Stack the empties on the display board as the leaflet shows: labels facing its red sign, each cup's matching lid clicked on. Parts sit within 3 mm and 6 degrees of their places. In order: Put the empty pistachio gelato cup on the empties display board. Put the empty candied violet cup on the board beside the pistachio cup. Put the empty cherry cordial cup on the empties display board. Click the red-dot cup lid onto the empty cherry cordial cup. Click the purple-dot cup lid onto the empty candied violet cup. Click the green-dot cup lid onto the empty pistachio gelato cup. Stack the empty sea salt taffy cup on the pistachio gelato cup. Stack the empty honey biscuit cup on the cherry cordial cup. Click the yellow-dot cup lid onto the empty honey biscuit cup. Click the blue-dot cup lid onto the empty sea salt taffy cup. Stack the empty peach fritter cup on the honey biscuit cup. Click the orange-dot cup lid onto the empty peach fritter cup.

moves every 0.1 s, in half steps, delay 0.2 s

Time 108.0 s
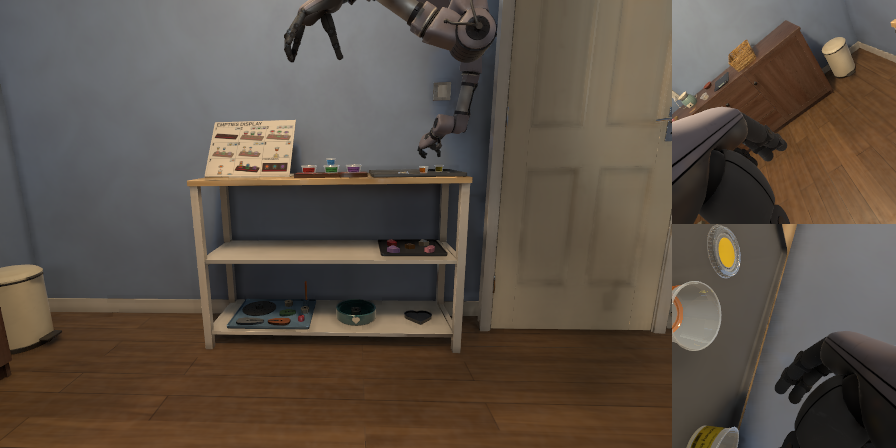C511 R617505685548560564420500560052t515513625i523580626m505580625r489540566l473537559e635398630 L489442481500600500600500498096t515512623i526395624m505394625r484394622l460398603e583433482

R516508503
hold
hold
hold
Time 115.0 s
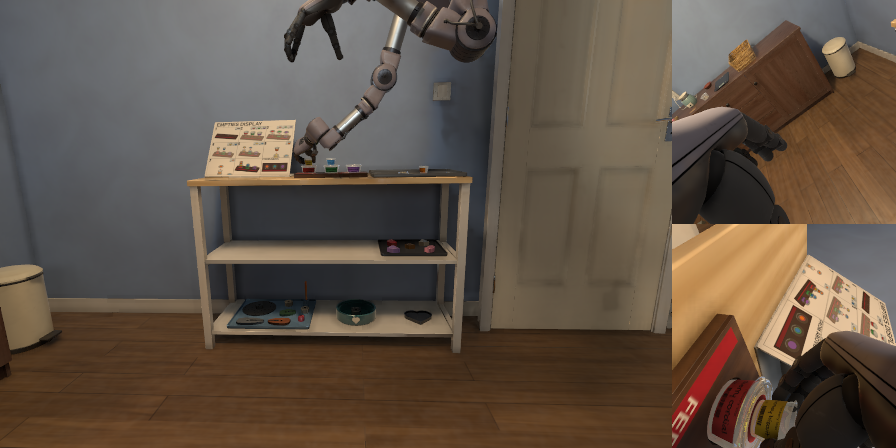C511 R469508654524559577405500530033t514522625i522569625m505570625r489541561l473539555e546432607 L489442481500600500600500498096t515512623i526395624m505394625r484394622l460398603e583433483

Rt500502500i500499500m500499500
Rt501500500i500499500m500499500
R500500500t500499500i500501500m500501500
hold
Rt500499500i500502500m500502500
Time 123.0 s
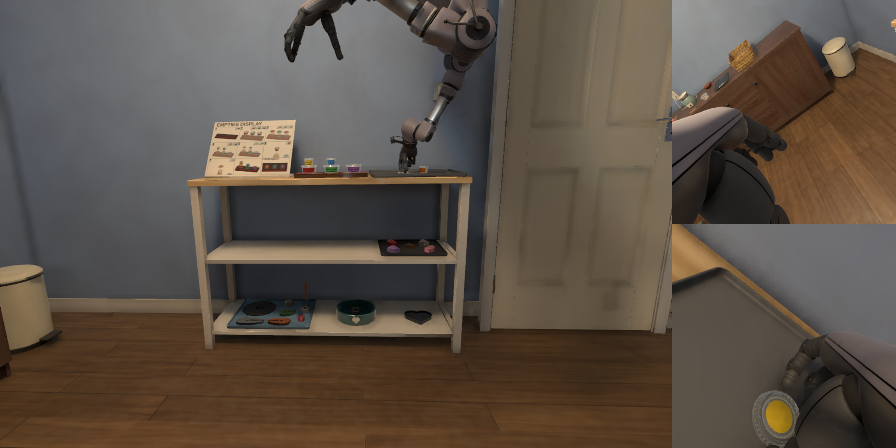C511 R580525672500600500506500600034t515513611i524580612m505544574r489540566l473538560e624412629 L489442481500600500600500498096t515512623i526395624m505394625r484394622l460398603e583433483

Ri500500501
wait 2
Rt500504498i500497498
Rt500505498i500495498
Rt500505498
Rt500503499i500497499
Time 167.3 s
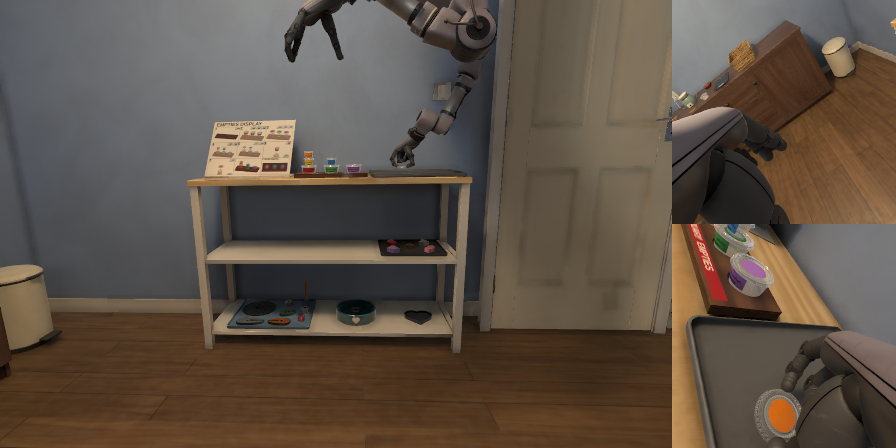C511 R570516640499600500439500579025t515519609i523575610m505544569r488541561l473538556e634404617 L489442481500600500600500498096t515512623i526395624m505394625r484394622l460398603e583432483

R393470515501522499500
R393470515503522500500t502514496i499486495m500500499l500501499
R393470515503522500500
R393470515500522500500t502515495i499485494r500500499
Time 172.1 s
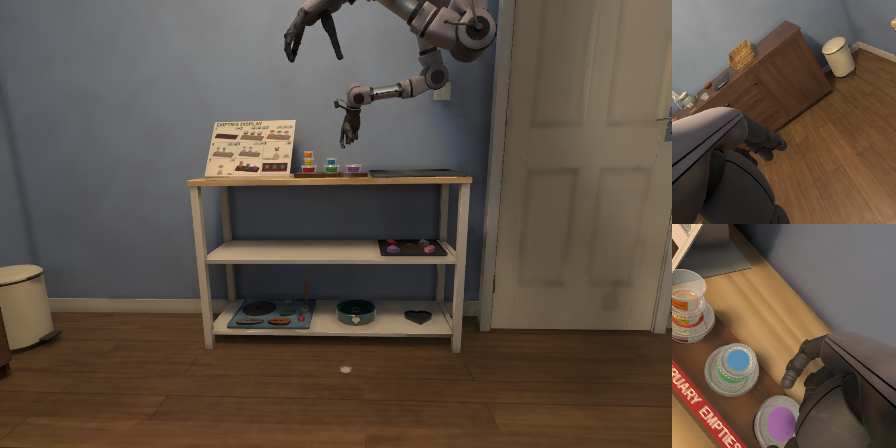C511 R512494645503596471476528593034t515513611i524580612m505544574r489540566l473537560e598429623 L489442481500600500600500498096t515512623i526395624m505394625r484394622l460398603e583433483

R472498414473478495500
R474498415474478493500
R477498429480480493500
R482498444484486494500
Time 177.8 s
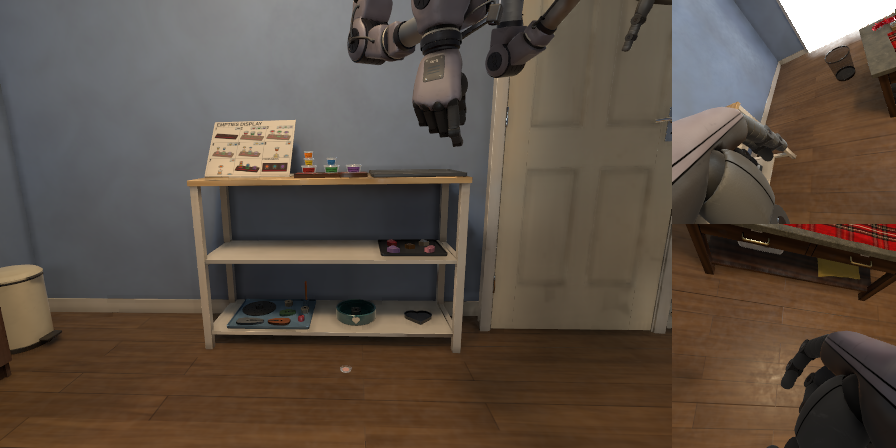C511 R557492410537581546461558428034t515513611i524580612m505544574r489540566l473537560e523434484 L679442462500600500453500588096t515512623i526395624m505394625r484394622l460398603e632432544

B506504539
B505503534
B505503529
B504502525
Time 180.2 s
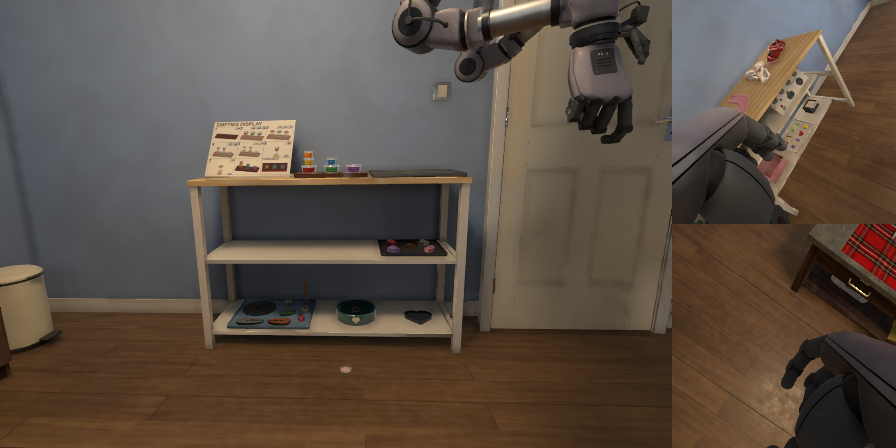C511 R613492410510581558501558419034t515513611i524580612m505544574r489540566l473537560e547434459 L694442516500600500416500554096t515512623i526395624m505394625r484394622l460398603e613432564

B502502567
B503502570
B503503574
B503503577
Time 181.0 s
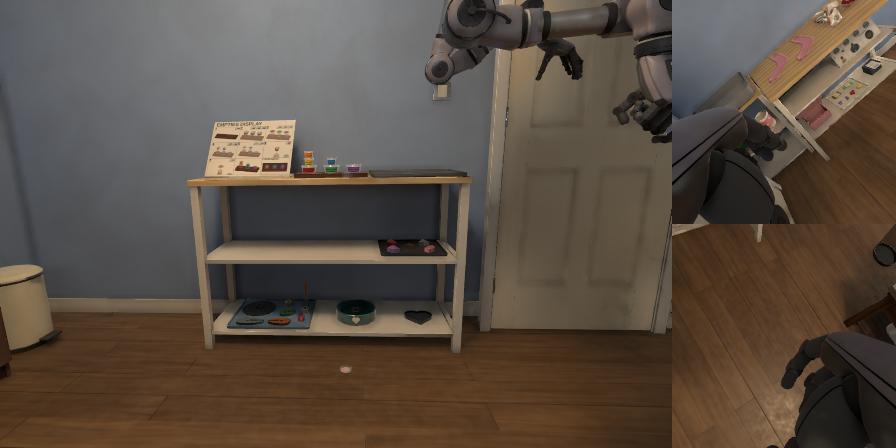C511 R650492432485581557534558426034t515513611i524580612m505544574r489540566l473537560e571434449 L681442561500600500401500515096t515512623i526395624m505394625r484394622l460398603e587432572

B503503584
B503503585
B503503588
B503503587
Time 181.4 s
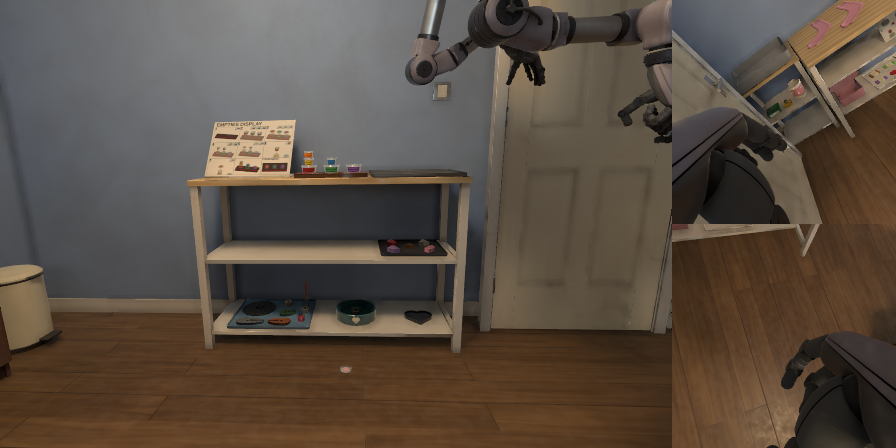C511 R667492451472581551551558437034t515513611i524580612m505544574r489540566l473537560e586434449 L665441584500600500400500490096t515512623i526395624m505394625r484394622l460398603e572432572

B503503587
B503503588
B503503589
B503503588
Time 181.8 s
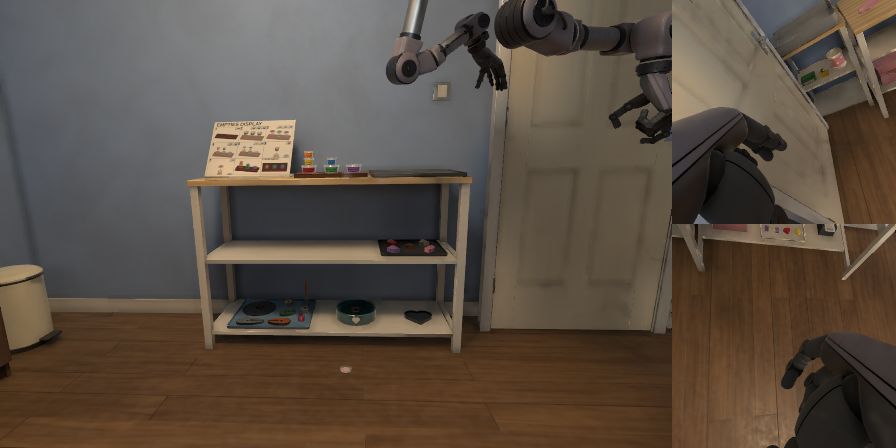C511 R679492475459581542566558452034t515513611i524580612m505544574r489540566l473537560e601434452 L643442603500600500406500465096t515512623i526395624m505394625r484394622l460398603e556432567

B503503587
B503502584
B502502583
B502503584
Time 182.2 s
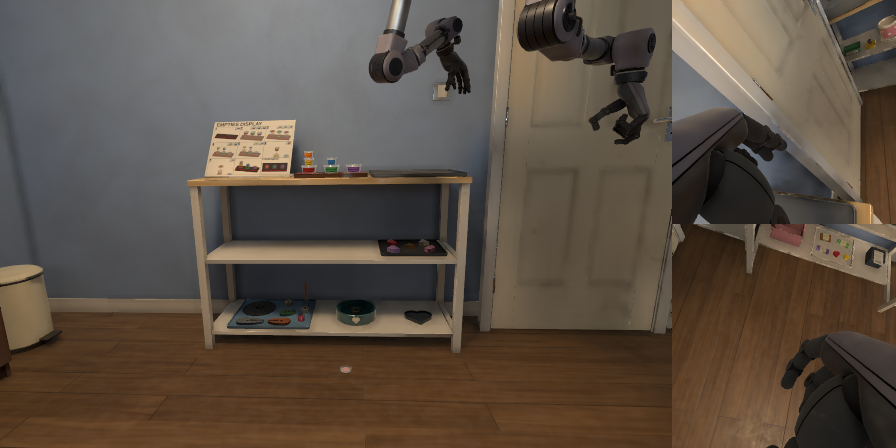C511 R684492499451581532575558469034t515513611i524580612m505544574r489540566l473537560e616434459 L619442615500600500417500444096t515512623i526395624m505394625r484394622l460398603e541432558

B503503582
B503503578
B503502578
B503502575
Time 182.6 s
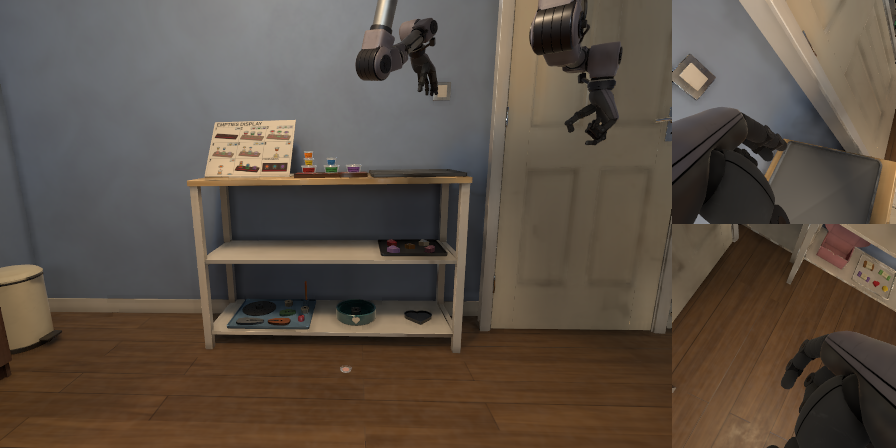C511 R683492528444581517581558491034t515513611i524580612m505544574r489540566l473537560e627434469 L588441621500600500436500423096t515512623i526395624m505394625r484394622l460398603e530432547

B503502573
B502503569
B502503566
B502502563
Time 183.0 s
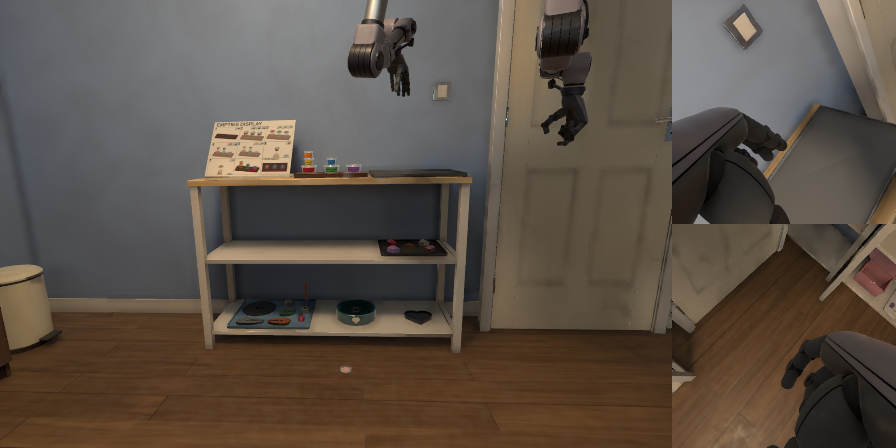C511 R676492550441581504581558510034t515513611i524580612m505544574r489540566l473537560e635434480 L563442620500600500455500411096t515512623i526395624m505394625r484394622l460398603e523432534

B502501559
B502502556
B502502552
B502502548
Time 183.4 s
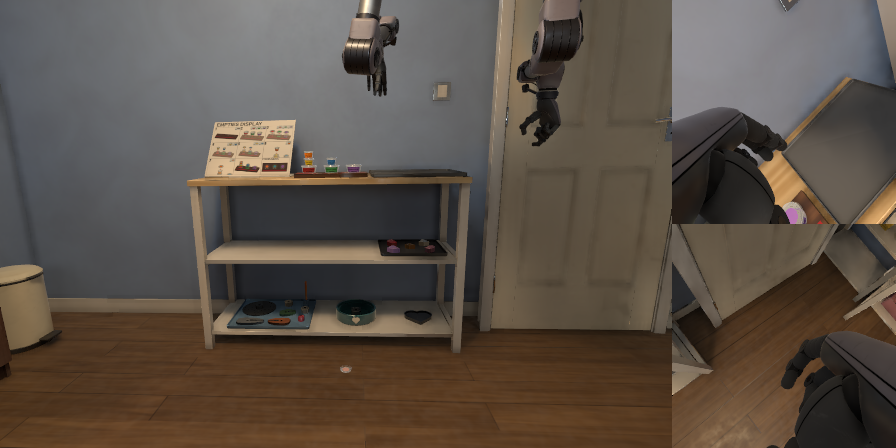C511 R666492568442581492578558525034t515513611i524580612m505544574r489540566l473537560e639434491 L542442614500600500473500404096t515512623i526395624m505394625r484394622l460398603e519432522

B501501545
B501501539
B501501536
B501501531
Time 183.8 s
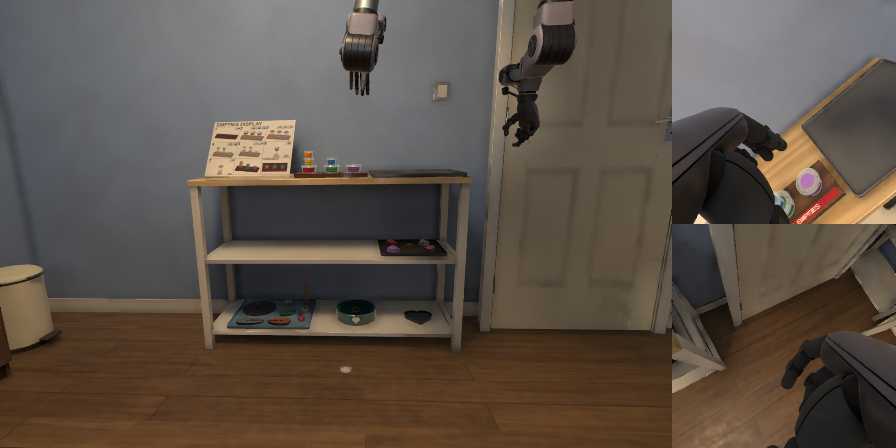C511 R656492580444581484573558536034t515513611i524580612m505544574r489540566l473537560e641434499 L527441607500600500488500401096t515512623i526395624m505394625r484394622l460398603e518432513

B501501527
B501501521
B501500518
B501500513
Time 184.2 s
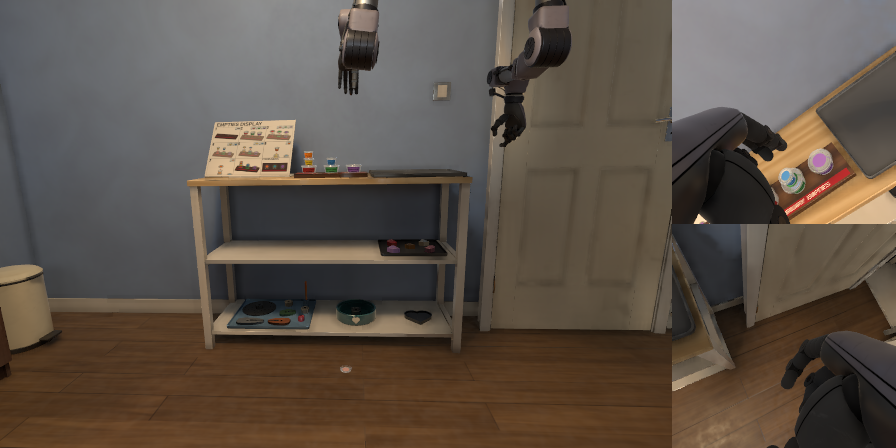C511 R649492586445581478569558543034t515513611i524580612m505544574r489540566l473537560e642434505 L517442601500600500497500400096t515512623i526395624m505394625r484394622l460398603e518432507

B500500508
B500500503
hold
hold
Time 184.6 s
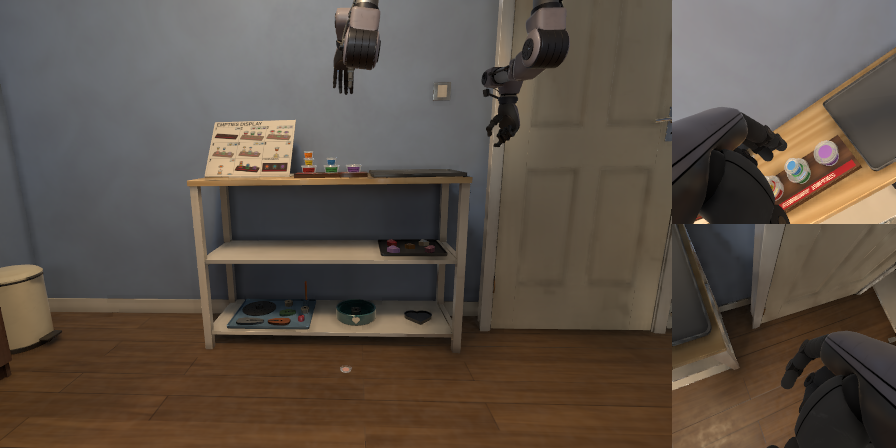C511 R646492589446581476567558546034t515513611i524580612m505544574r489540566l473537560e642434508 L514442599500600500502500400096t515512623i526395624m505394625r484394622l460398603e518432504

hold
hold
hold
Lm500512501r501507501l500501500
Lm500543488r503533498l504518506
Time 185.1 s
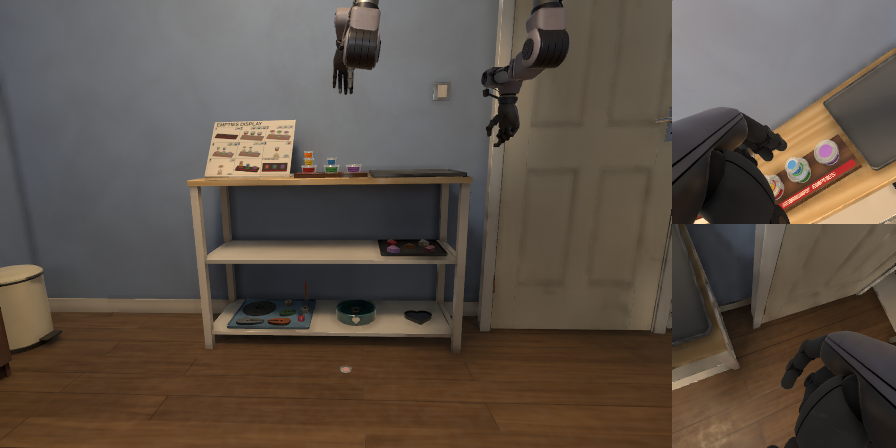C511 R646492589446581476567558546034t515513611i524580612m505544574r489540566l473537560e642434508 L514442599500600500502500400096t515512623i526395624m505394625r484394622l460398603e519433504

Lm500558464r505561474l510548499
Li500501500m500543455r504554453l512561473
Lm500519466r502529451l508541454
Lr500506470l502515460
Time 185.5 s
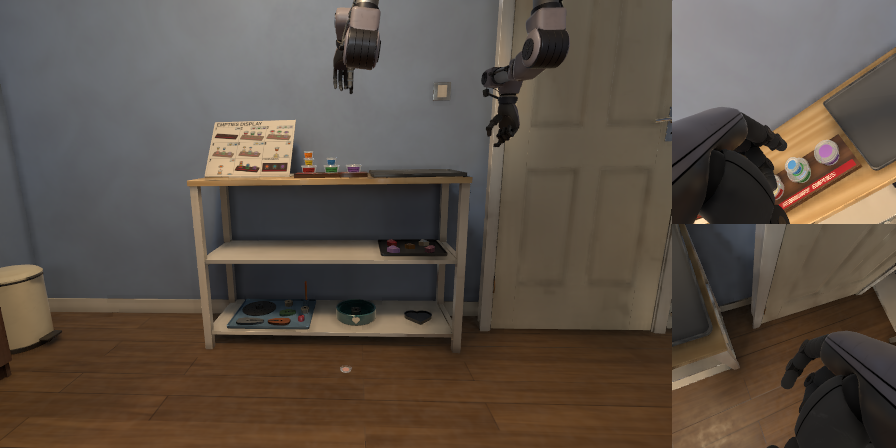C511 R646492589446581476567558546034t515513611i524580612m505544574r489540566l473537560e642434508 L514442599500600500502500400077t515512623i526395624m505447602r488445608l468434607e519433504

Lm500502493r500501489
Lm500501495r500500496l500500494
R500500497501500501500 L499512499500502500500t500497501i499507501m500500497
R500500494502498504500 L497534497500508500500t500494501i499511501
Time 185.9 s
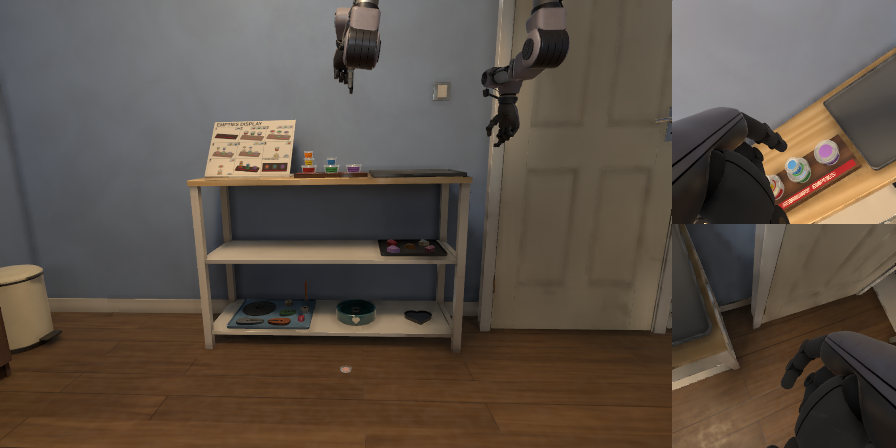C511 R646492589446581476567558546034t515513611i524580612m505544574r489540566l473537560e642434508 L514442599500600500502500400072t515512623i526396624m505456576r489460568l473462561e519433504

R502500489503498508500 L495562493500516500500t500491501i499512501
R502502486506496511500 L494584492500522500500t500490501i499511497
R502502483508496512500 L494596489500524500500t500490499i499510492
R502500483507496514500 L491600489501526499500t500489494i500505495
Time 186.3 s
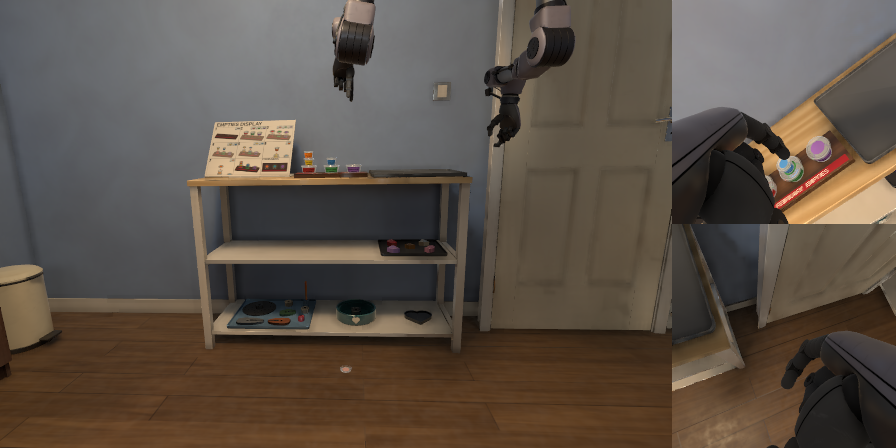C511 R646492588443579477564560548034t515513611i524580612m505544574r489540566l473537560e644433506 L513451598500600499493499400058t515504624i525408626m505456574r489460566l473462560e514430499

R505500483507496514500 L492598491501526499500t500490491i500503495
R502500483508496512500 L491602489503526500500t500487499i499510497m500500499r500500499l500500499
R502500483508496512500 L492598491503524500500t500503503i500500499m500500499r500500499
R502502483507496514500 L491600489500526500500t500502499i500498499m500501500r500501500
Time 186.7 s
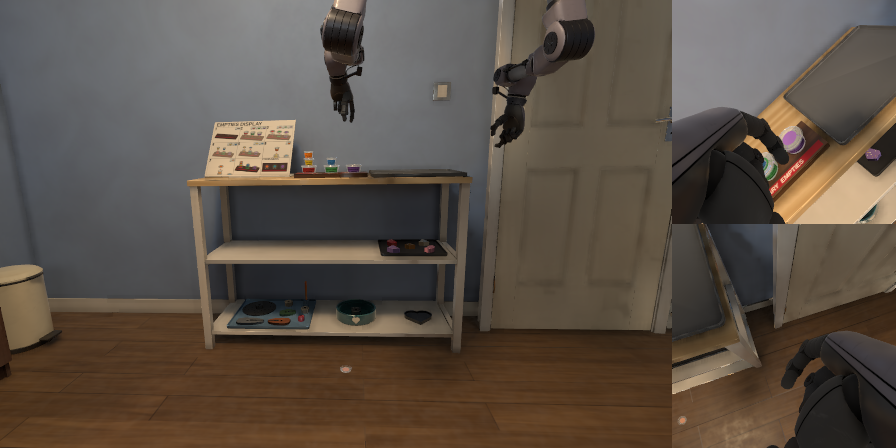C511 R646492584437574479557563553034t515513611i524580612m505544574r489540566l473537560e652431500 L511472596500600499474499403039t515490618i524417618m505456574r489460566l473462560e506426493

R503502481507496514500 L492600491500526500500t501493497i500505499m500500499r500500499
R502500483508496515500 L491600492500526500500t501476493i498520494m500500497r500500497l500500498
R502500483508496515500 L490600491500526500500t500502497i500498500m500500501r500500501l500500501
R503502484507498514500 L492598491501524501500t499502500i500498500m500500501r500500501l500499500
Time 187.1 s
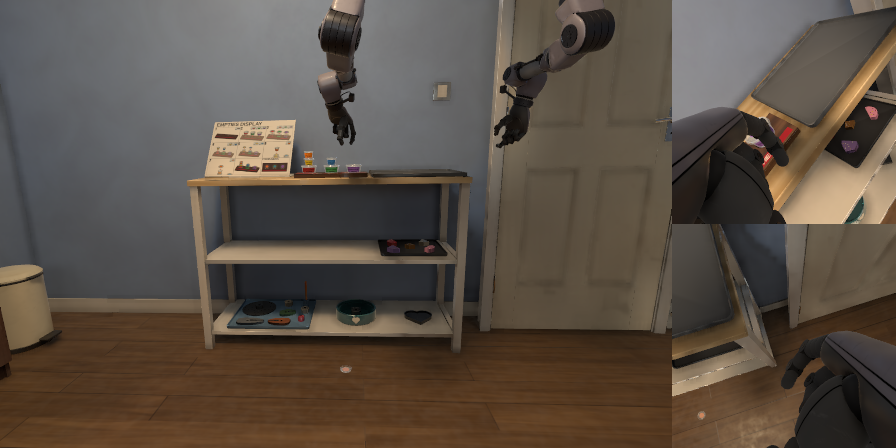C511 R646492580430569481549565558034t515513611i524580612m505544574r489540566l473537560e660428494 L509494594500600500456500410031t516485619i523423617m505457573r489460565l473462559e505426494

R502502483508498512500 L492600491501524501500t500509496i501493498m500500502r500500502l500500501
R502502480508496512500 L492600491500526500500t500501492i500499494
R500500484507496514500 L491590492500524500500t500504496i501495499
R502500489505498510500 L494574492500520500500t500506502i501493504
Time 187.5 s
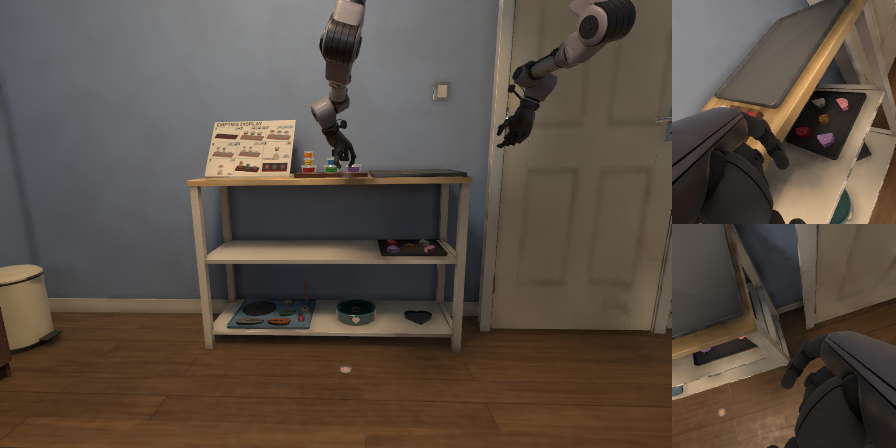C511 R646492577424563483541566563034t515513611i524580612m505544574r489540566l473537560e668424490 L507516591500600500440500420028t516484615i523425614m505457574r489460566l473462559e506429502

R502500491503498505500 L497550495500514500500
R500500494502498504500 L497522497
hold
hold
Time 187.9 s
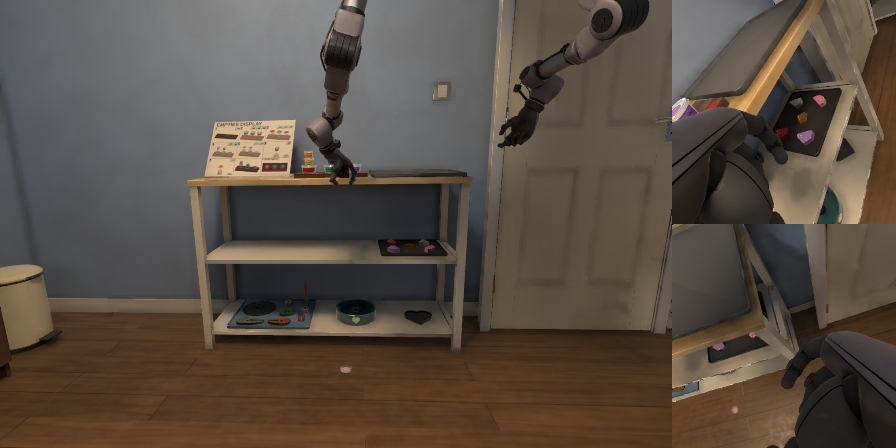C511 R646492574421559483535566566034t515513611i524580612m505544574r489540566l473537560e673421487 L506530590500600500431500428038t516489614i524417616m505457574r489460566l473462559e506431514

hold
R500502500 L500502500
R500506500 L500506500
R500512500e500512500 L500512500e500512500
R500518500e503520500 L500518500e500522497
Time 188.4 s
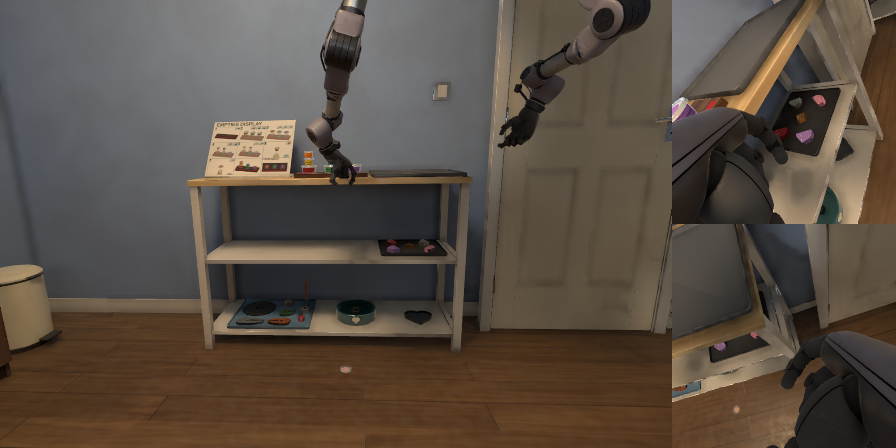C511 R646492574421558483535566566034t515513611i524580612m505544574r489540566l473537560e674420487 L506530590500600500431500428038t516490615i524417616m505457574r489460566l473462559e506431515

R500524500e504528498 L500526500e500530497
R500530500e501532499 L500530500e499532499
R500536500e500538500 L500536500e500538500
R500542500e500540500 L500542500e501540501
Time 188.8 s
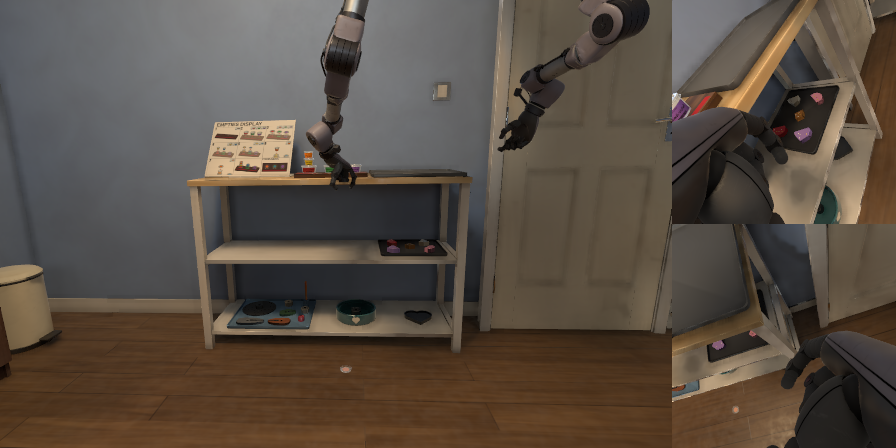C511 R647496574421558483535566566034t515513611i524580612m505544574r489540566l473537560e674424487 L506534590500600500431500428038t516490615i524417616m505457574r489460566l473462559e506435515

R500550500e496544502 L500550500e502544507
R500552500e495546503 L500552500e503544508
R500546500e497542500 L500546500e502542504
R500542500e500542500 L501540501e500542500
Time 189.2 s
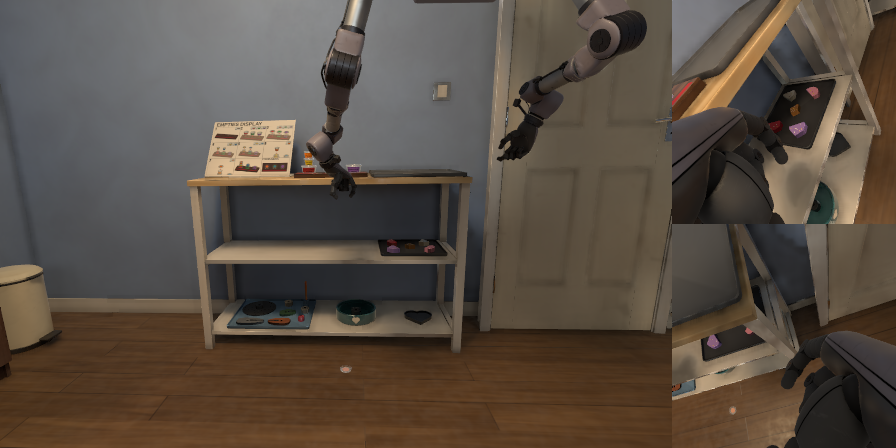C511 R646506574420558483535566566034t515513611i524580612m505544574r489540566l473537560e673433487 L506544590500600500431500428038t516490615i524417616m505457574r489460566l473462559e506444515

R500544500e500542500 L500542503e500542500
R500542500e500542500 L500542500e500542500
R500542500e500542500 L500542500e500542500
R500538500e501540499 L500538500e500540497
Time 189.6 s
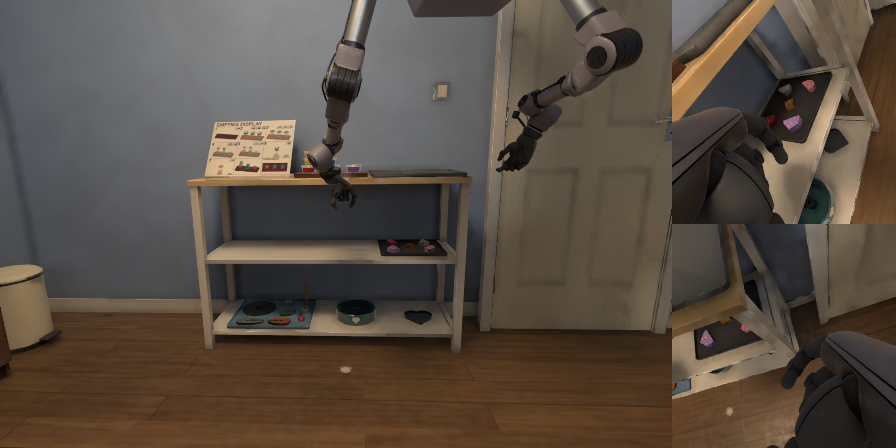C511 R647515574420558483535566566034t515513611i524580612m505544574r489540566l473537560e673442488 L506553590500600500431500428038t516490615i524417616m505457574r489460566l473462559e507453516

R500540500e501540499 L500540500e500540500
R500540500e501540499 L500540500e500542500
R500542500e500540500 L500542500e500540500
R500542500e500542500 L500542500e500542500
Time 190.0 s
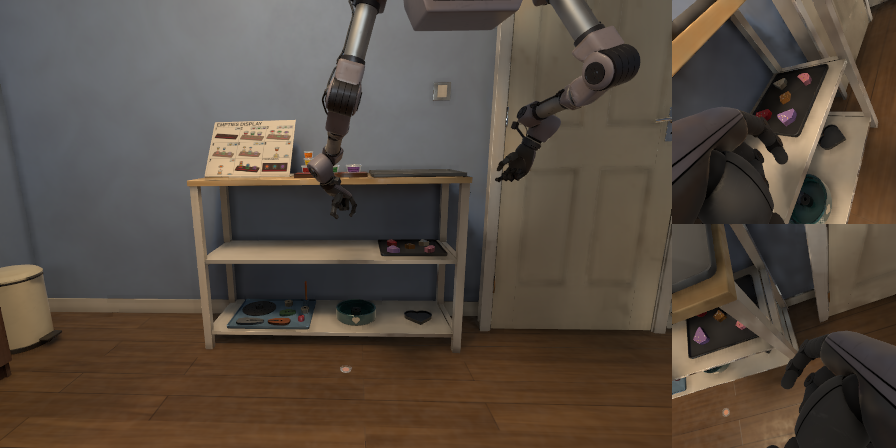C511 R647524574420558483535566566034t515513611i524580612m505544574r489540566l473537560e673452488 L506562590500600500431500428038t516490615i524417616m505457574r489460566l473462559e507462516

R500540500e501540499 L500540500e499542499
R500542500e500540500 L500542500e500542500
R500542500e500542500 L500542500e500542500
R500540500e501540499 L500540500e499542499
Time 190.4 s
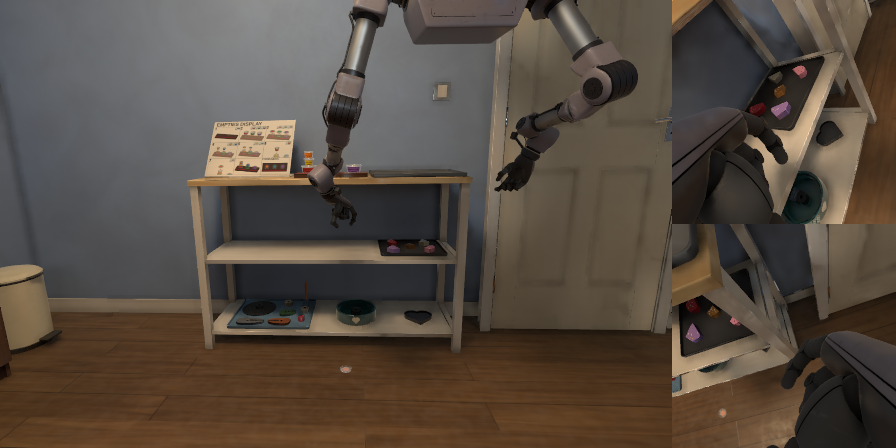C511 R646533574420558483535566566034t515513611i524580612m505544574r489540566l473537560e673460488 L506571590500600500431500428038t516490615i524417616m505457574r489460566l473462559e507471516

R500544500e500542500 L500544500e500542500
R500542500e500540500 L500542500e500540500
R500540500e500540500 L500540500e500542500
R500538500e501540499 L500540500e499540499
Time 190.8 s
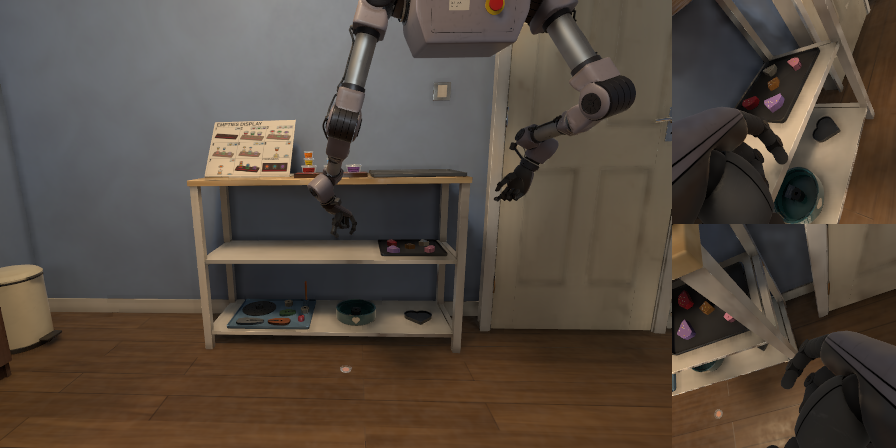C511 R647542574420558483535566566034t515513611i524580612m505544574r489540566l473537560e673470488 L506580590500600500431500428038t516490615i524417616m505457574r489460566l473462559e507480516

R500540500e501540499 L500540500e499540499
R500544500e500542500 L500542500e500542500
R500540500e500540500 L500540500e500542500
R500538500e501540499 L500540500e499540499
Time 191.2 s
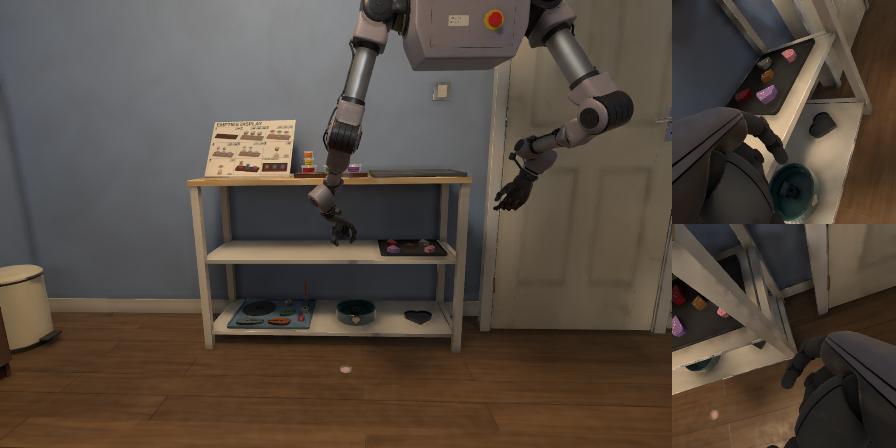C511 R647551574421558483535566566034t515513611i524580612m505544574r489540566l473537560e673479488 L506589590500600500431500428038t516490615i524417616m505457574r489460566l473462559e507489516

R500540500e500540500 L500540500e500540500
R500542500e500540500 L500540500e499540499
R500540500e500540500 L500538500e500540500
R500542500e500540500 L500542500e500542500
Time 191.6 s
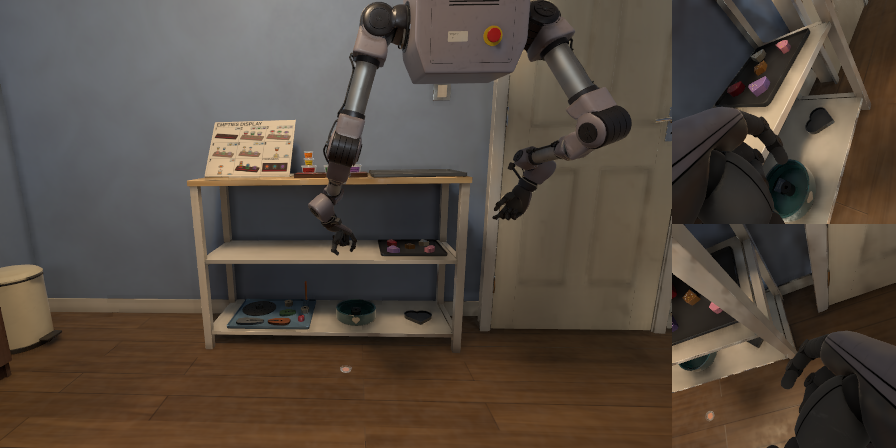C511 R647560574421558483535566566034t515513611i524580612m505544574r489540566l473537560e673487488 L506598590500600500431500428038t516490615i524417616m505457574r489460566l473462559e507498516

R500542500e500542500 L500542500e500542500
R500538500e501540499 L500540500e500540500
R500542500e500542500 L500542500e500542500
R500542500e500540500 L500540500e500542500
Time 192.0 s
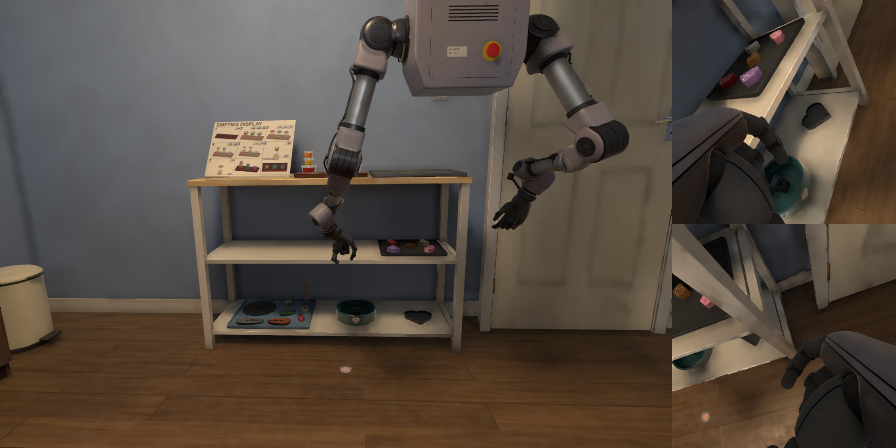C511 R646569574420558483535566566034t515513611i524580612m505544574r489540566l473537560e673496488 L506607590500600500431500428038t516490615i524417616m505457574r489460566l473462559e507507516

R500542500e500542500 L500542500e500542500
R500540500e501540499 L500540500e500542500
R500540500e501540499 L500540500e500542500
R500540500e500542500 L500540500e500542500
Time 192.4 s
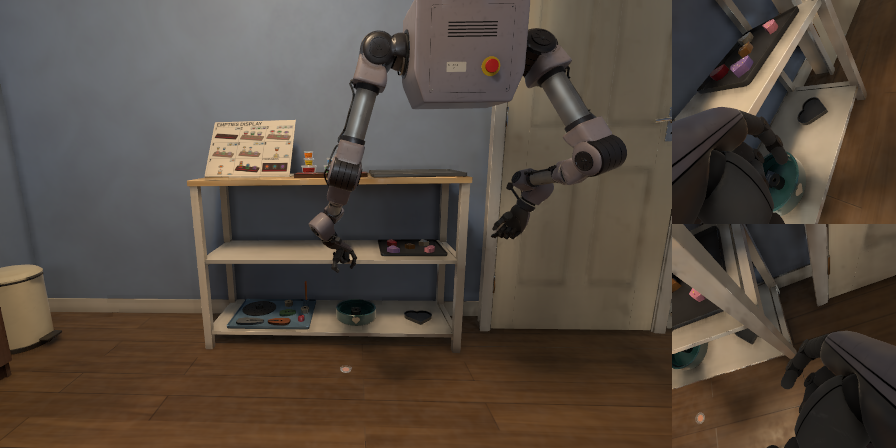C511 R646578574420558483535566566034t515513611i524580612m505544574r489540566l473537560e673505488 L506616590500600500431500428038t516490615i524417616m505457574r489460566l473462559e507516516

R500540500e501542499 L500540500e499542499
R500536500e504540498 L500536500e500542494
R500530500e505536497 L500530500e498540490
R500522500e504526498 L500522500e498528493
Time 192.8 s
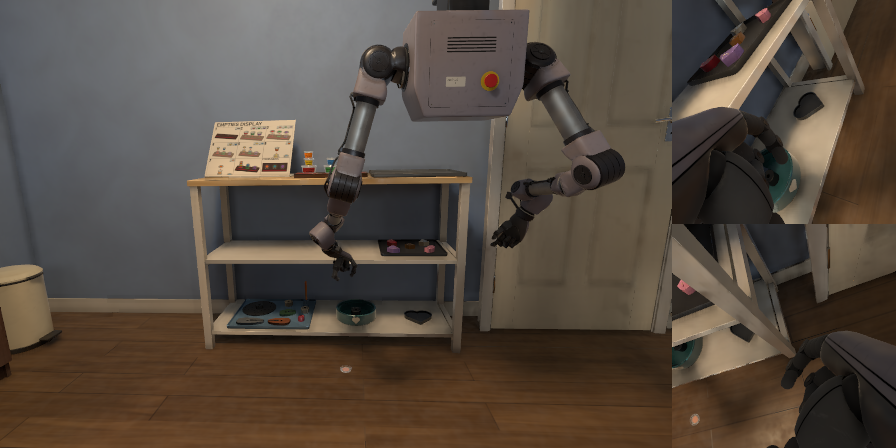C511 R646586574420558483535566566034t515513611i524580612m505544574r489540566l473537560e673514488 L506623590500600500431500428038t516490615i524417616m505457574r489460566l473462559e507525516

R500516500e501516499 L500516500e499516499
Re500508500 L499510499e500508500
R500504500
R500502500
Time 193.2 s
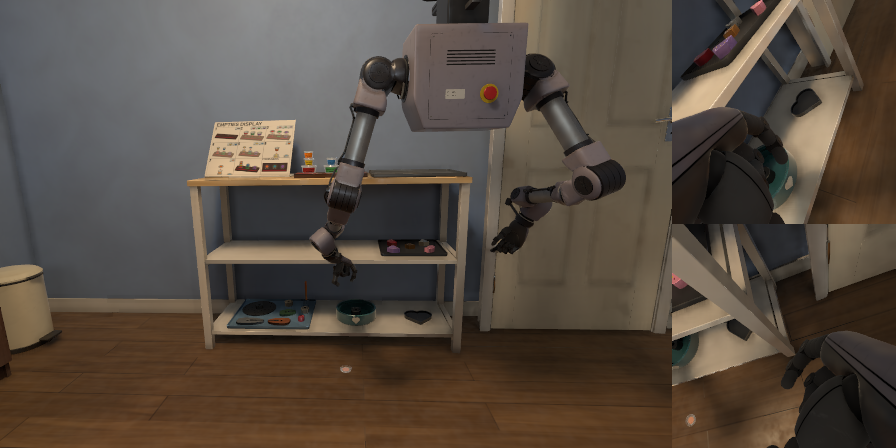C511 R647592574421558483535566566034t515513611i524580612m505544574r489540566l473537560e674520487 L506629590500600500431500428038t516490615i524417616m505457574r489460566l473462559e506531514

hold
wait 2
R500502500 L501502501
R500506500 L500506500
R500514500e500514500 L500514500e500514500
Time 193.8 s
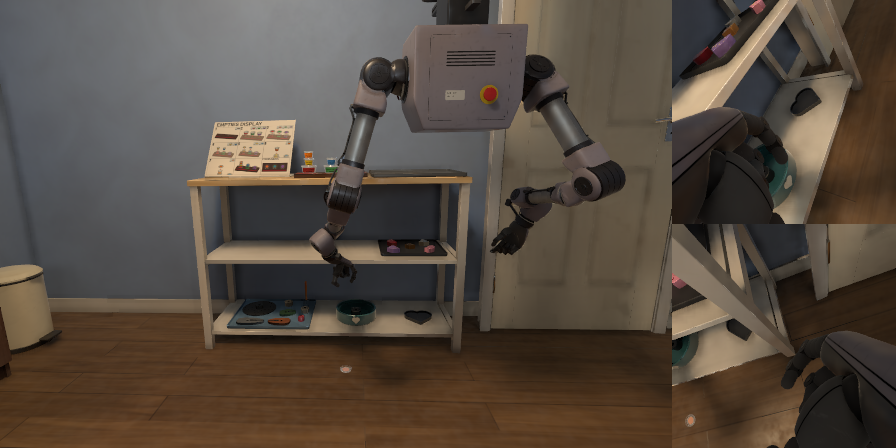C511 R647592574421558483535566566034t515513611i524580612m505544574r489540566l473537560e674520487 L506630590500600500431500428038t516490615i524417616m505457574r489460566l473462559e506531514

R500522500e501524499 L500522500e500524497
R500530500e501532499 L500530500e500532497
R500534500e500536500 L500536500e500536500
R500542500e500540500 L500542500e500540500
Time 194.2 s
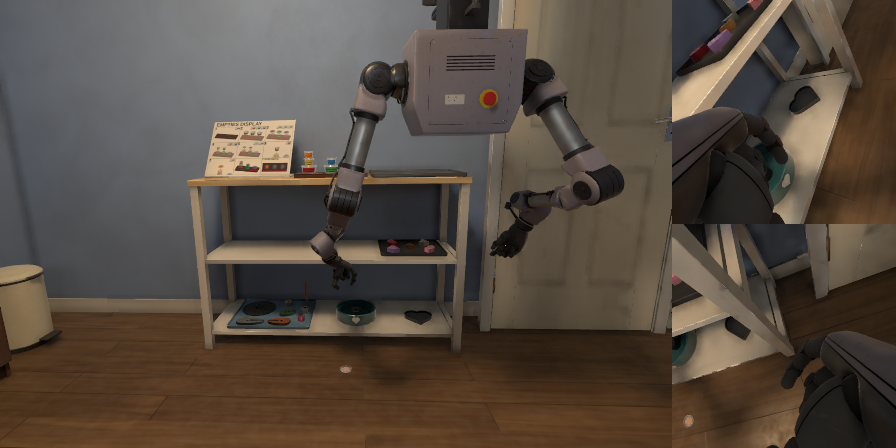C511 R646596574421558483535566566034t515513611i524580612m505544574r489540566l473537560e674523487 L506634590500600500431500428038t516490615i524417616m505457574r489460566l473462559e506534515

R500550500e497544500 L500548500e502544504
R500554500e495546503 L500552500e502544510
R500548500e496544502 L501548501e502542504
R500542500e500542500 L501542501e501542501
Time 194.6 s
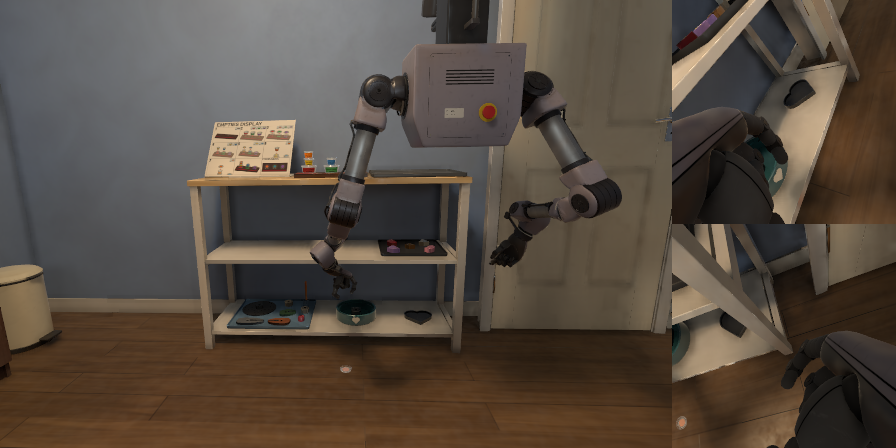C511 R647606574420558483535566566034t515513611i524580612m505544574r489540566l473537560e673532487 L506643590500600500430500428038t516490615i524417616m505457574r489460566l473462559e506543515

R501542499e500542500 L500542500e500542500
R501542499e500542500 L500542500e500542500
R500542500e500542500 L499542501e500542500
R500542500e500542500 L500542500e500542500
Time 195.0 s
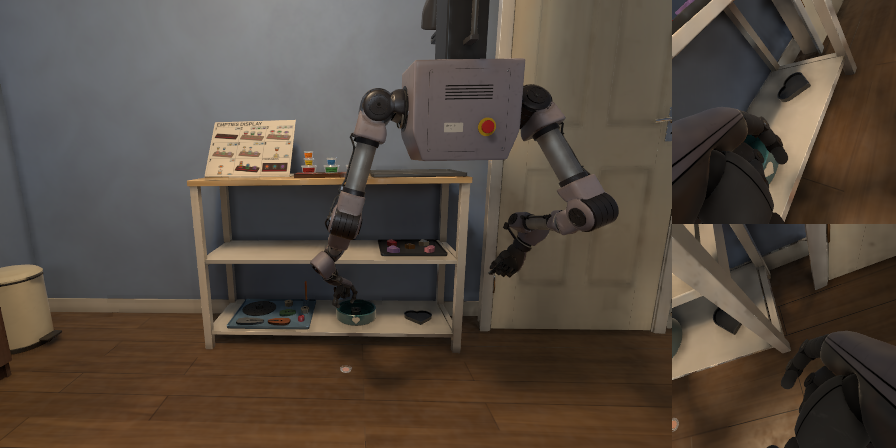C511 R647615574420558483535566566034t515513611i524580612m505544574r489540566l473537560e673541488 L506653590500600500431500428038t516490615i524417616m505457574r489460566l473462559e507552516

R500540500e500542500 L500540500e500542497
R500542500e500542500 L500542500e500542500
R500542500e500542500 L500542500e500542500
R500540500e500540500 L500540500e500540497
